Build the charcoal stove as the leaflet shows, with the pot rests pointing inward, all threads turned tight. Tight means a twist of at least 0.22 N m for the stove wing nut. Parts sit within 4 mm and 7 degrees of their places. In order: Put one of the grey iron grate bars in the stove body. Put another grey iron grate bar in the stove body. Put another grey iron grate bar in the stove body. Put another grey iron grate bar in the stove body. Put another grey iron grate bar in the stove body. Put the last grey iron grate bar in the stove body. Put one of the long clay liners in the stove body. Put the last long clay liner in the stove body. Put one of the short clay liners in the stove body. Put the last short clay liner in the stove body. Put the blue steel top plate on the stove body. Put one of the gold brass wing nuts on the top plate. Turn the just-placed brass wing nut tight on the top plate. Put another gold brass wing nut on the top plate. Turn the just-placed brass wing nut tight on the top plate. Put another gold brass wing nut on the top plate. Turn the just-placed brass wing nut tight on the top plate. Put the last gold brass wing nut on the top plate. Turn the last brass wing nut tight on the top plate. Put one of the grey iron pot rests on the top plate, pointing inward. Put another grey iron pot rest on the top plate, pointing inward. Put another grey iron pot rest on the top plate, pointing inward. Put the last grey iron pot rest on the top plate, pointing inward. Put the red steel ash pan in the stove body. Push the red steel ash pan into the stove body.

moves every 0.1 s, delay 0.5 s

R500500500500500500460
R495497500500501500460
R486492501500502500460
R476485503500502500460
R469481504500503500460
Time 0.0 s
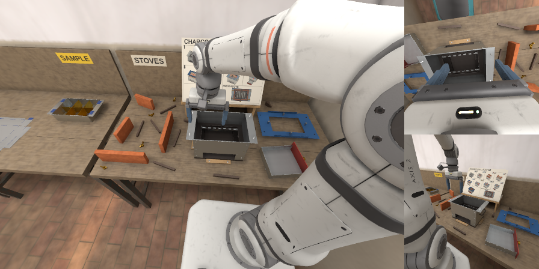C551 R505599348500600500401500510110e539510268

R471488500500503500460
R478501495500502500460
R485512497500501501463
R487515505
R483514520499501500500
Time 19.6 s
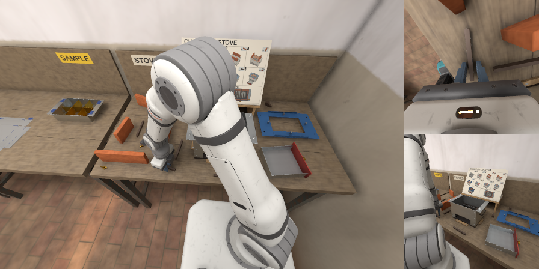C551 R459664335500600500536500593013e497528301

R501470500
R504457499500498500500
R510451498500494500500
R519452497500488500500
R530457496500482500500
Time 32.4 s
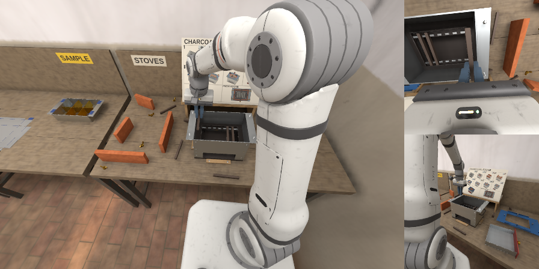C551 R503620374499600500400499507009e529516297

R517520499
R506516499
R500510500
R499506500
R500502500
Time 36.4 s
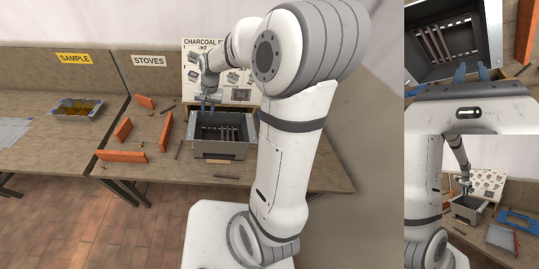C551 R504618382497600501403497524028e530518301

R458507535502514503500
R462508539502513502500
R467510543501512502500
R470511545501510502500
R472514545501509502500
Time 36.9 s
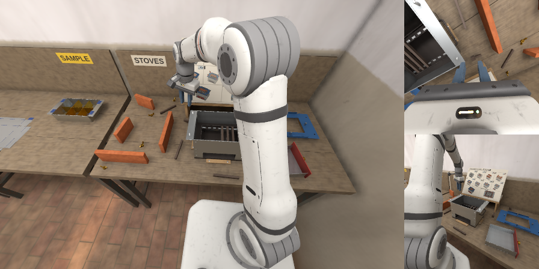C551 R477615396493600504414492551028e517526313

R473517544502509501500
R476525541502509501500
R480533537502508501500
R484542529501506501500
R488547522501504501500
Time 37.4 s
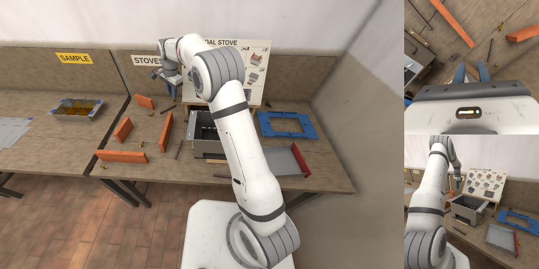C551 R460620418491599507427489567028e505545331

R493549513501502501500
R497546506
R499534502
R500520500
R500510500
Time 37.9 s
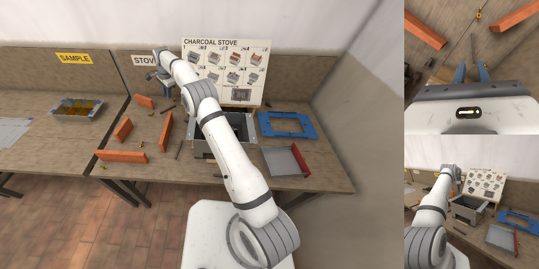C551 R450638434491599510436487576028e497574346

R500505500
R500502500
hold
hold
hold
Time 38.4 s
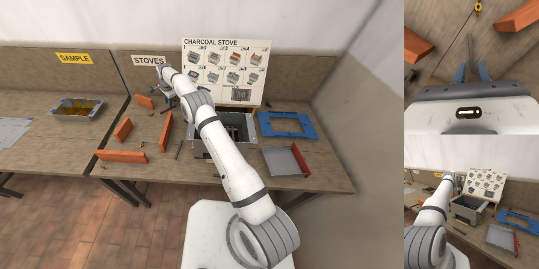C551 R449654436491599510436486576028e496581348

R500506502
R500512503500501500500
R499517504
R499517503
R499514502
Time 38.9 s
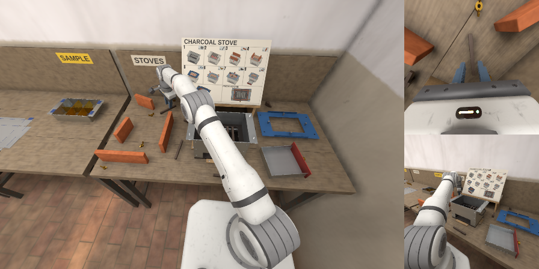C551 R449655436491599510436486576028e496581348

R499510501
R499506500
hold
R500501500
hold
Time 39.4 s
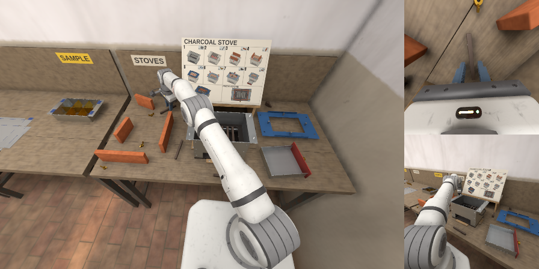C551 R449662438491599510437486576028e495588350

hold
R500501500500500500472
hold
hold
hold
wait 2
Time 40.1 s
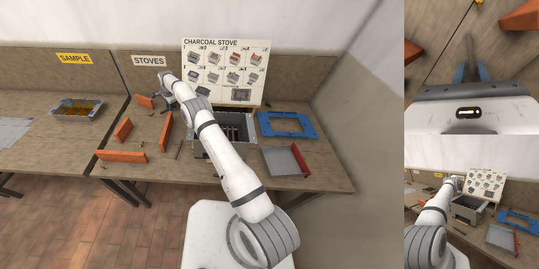C551 R448663438491599510437486576028e495589350

hold
hold
R500494500
R500484500
R500469499501499500500
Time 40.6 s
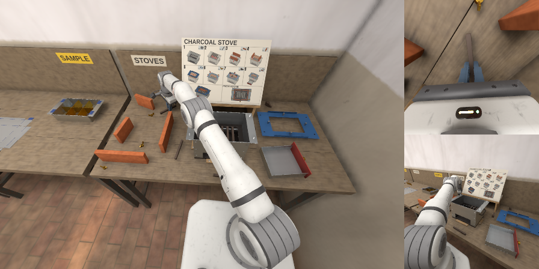C551 R448664438491599510437486576009e495589350

R501455496500498500500
R503447490499495499500
R505447484499491499500
R508451475499487498500
R511458465498482498500
R513466458497477497500
R515475453497474496500
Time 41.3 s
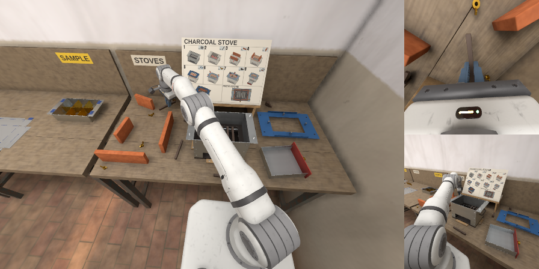C551 R449650437491599510435486575009e496579348

R518481450497473495500
R521485449498474495500
R525486451499478496500
R530486454499484497500
R536486459499490498500
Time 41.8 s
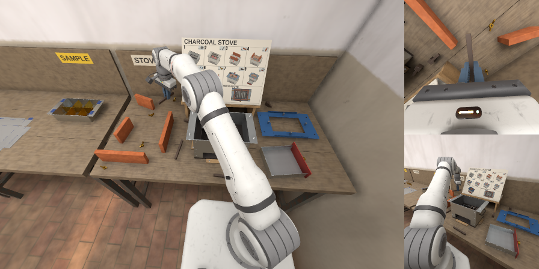C551 R454628421492600505415491552009e501552335

R541486464
R544487468499500500500
R545488471499504500500
R547492474500505500500
R549497475500504500500
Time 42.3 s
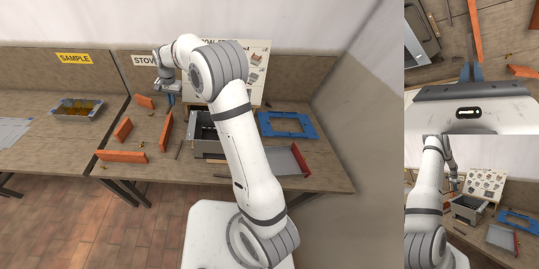C551 R466621396498600501401498517009e511530316

R549506478500501500500
R548516481499497499500
R545525485499494499500
R544531488500493498500
R538534490500493498500
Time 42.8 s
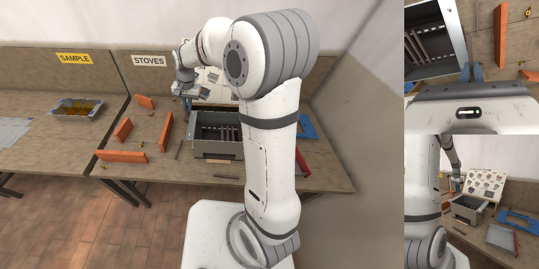C551 R489616380498600501402497519009e525518300

R528535492500494498500
R517531495500496499500
R508523498
R502514500
R500508500
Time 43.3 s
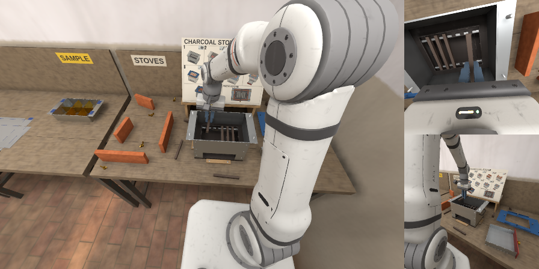C551 R511625372498600501401498513009e531516296

hold
R500501500
hold
hold
hold
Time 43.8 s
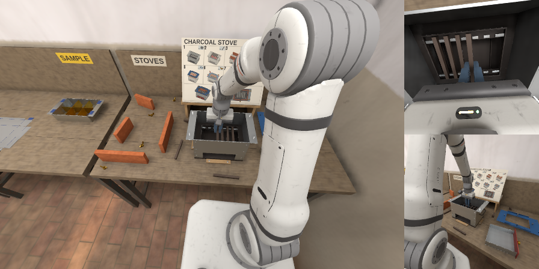C551 R519640370500600501400500507009e532518303

R499504499
R499509499499499500500
R499510499
R500508500
R500504499
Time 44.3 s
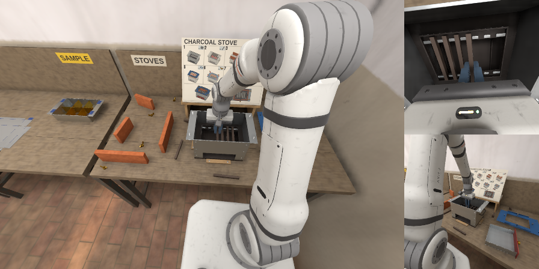C551 R519640370500600501400500507009e532518303

R500502499
R500501500
hold
hold
hold
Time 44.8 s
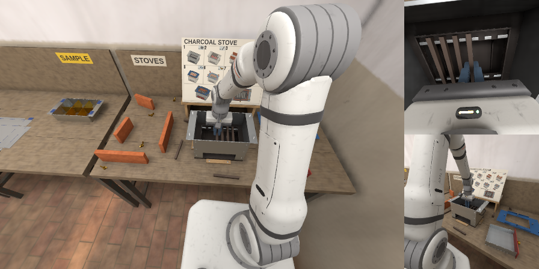C551 R519644370500600500400500506009e531519306

R500500499500500500510
hold
hold
R500499500
hold
hold
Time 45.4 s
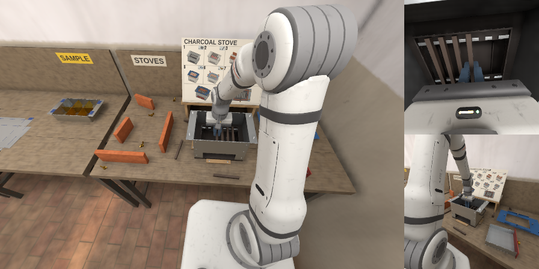C551 R519645370500600500400500506009e531520306

hold
R500489500
R500477500500498500509
R499465499501487500500
R498460499500475500500
R503457501500464500500
R512458503500457500500
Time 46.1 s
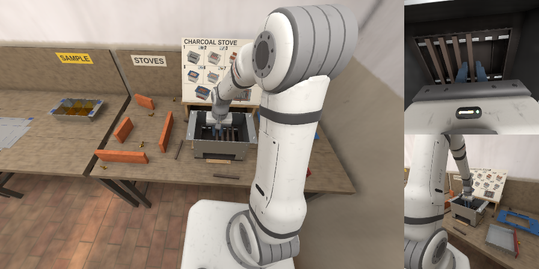C551 R519645370500600500400500506019e532519305

R526461505500454500500
R537465507500454500500
R543470510500454500500
R544475512500453500500
R543485513500455500500
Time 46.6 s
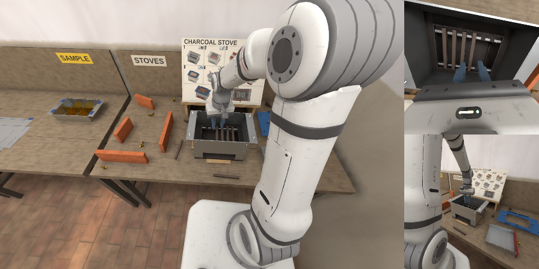C551 R520626370500600500405500468028e535514293

R540495514500459500500
R530501512500469499500
R518502508501480499500
R509502504501489500500
R505501502500495500500
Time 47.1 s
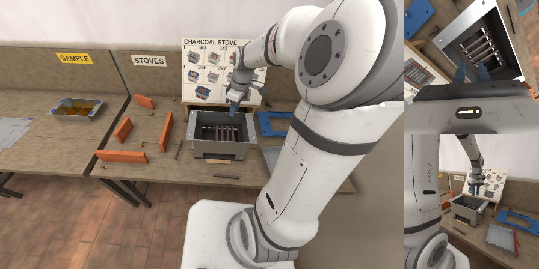C551 R539610374499600500460500409028e541513290

R503500502500498500500
hold
R500500499
hold
B500500499
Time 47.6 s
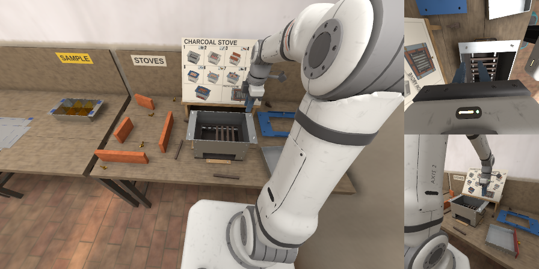C551 R551610379499600500500500400028e543514294

B500500490
B500500472
R501500500 B500500450
B500500433
R502500500 B500499423
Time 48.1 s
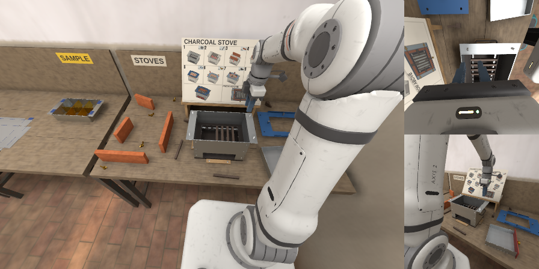C551 R551610379499600500501500400028e543514294

B500498423
B500497433
B500496452
R499500500 B497496466
B488496468
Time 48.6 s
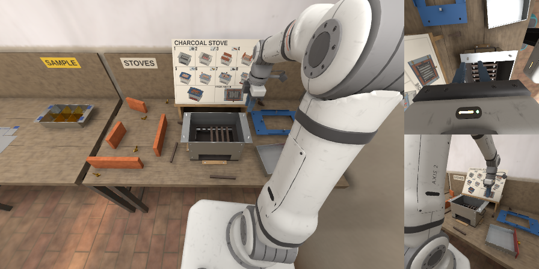C551 R552610379499600500501500400028e543514294

B476496458
B465497439
B456498418
B450500402
R501500499 B447502391
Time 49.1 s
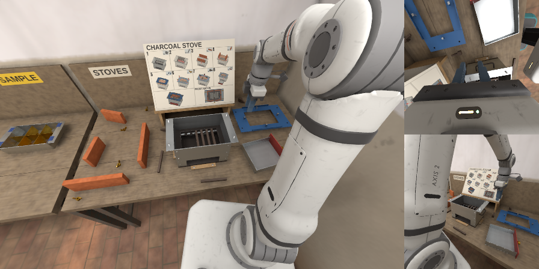C551 R552610379499600500501500400028e543514292

R501499499500501500500 B448502389
B451502391
B459502397
B469502410
R500501502 B480503429
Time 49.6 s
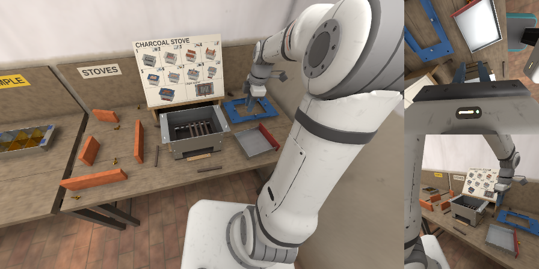C551 R552610379499600500501500400028e544514291

B490505454
R497500501500499499500 B492505476
B482506493
R498500498 B468505506
R498497495 B458504520
